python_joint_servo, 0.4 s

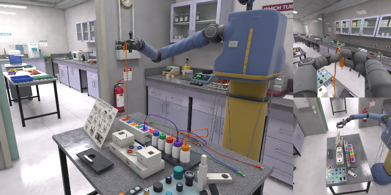R joints 13 68 -3 115 -19 1 165, 847 -439 664, 85 52 0, 52 -85 0, 2, tips 0 -15 159, 15 5 160, -15 14 162. Torso joints 919. Base. Camera 1669 499 690, -71 -65 -27, -68 74 -1
arm.servo_j([0.231, 1.195, -0.055, 2.000, -0.338, 0.020, 2.885])
arm.gripper.move(0.002)
arm.move_thumb(0.000, -0.015, 0.159)
arm.move_index(0.015, 0.005, 0.160)
arm.move_middle(-0.015, 0.014, 0.162)
torso.move(0.919)
base.move(0.000, 0.000, 0.000)

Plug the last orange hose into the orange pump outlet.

arm.gripper.move(0.000)
arm.move_thumb(0.000, -0.011, 0.157)
arm.move_index(0.015, 0.001, 0.158)
arm.move_middle(-0.015, 0.008, 0.159)
